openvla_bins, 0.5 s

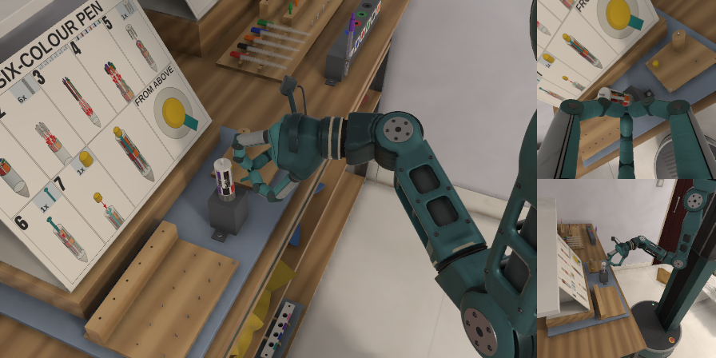R -30 -15 865, -66 29 69, 73 46 50, 8, tips 0 -12 136, 10 6 137, -11 6 137. Base. Camera 760, 0 -69 -73

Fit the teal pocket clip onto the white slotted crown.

125 125 118 112 159 67 0 128 128 128 128 128 128 128 128 128 128 128 128
